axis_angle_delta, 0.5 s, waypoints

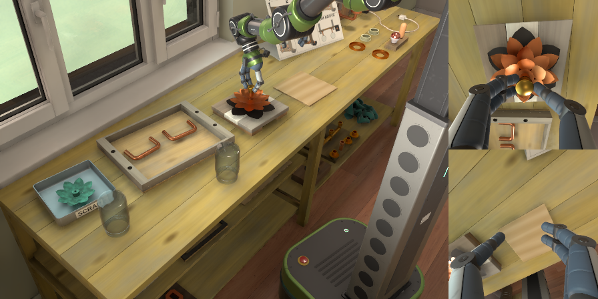R 675 -211 169, 0 0 -100, -31 -95 0, 59, tips 0 -39 145, 12 38 147, -12 37 147. L 570 108 129, 1 0 -100, -100 2 -1, 22, tips 0 24 145, 12 -15 146, -12 -16 146. Base. Camera -541 1098 1059, 60 -47 -64, -61 -79 1

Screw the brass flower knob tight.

right position: 0.0 0.0 0.0; rotation: 0.20 -0.88 0.43 0.2; gripper: 6.0; thumb: 0.0 0.0 0.0; index: 0.0 0.1 0.0; middle: 0.0 0.0 0.0
left position: -0.1 0.1 0.1; rotation: 0.01 0.00 -1.00 73.5; gripper: 0.7; thumb: 0.0 -0.5 -0.1; index: 0.0 0.3 -0.1; middle: 0.0 0.4 -0.1
base: 0.0 0.0 0.0
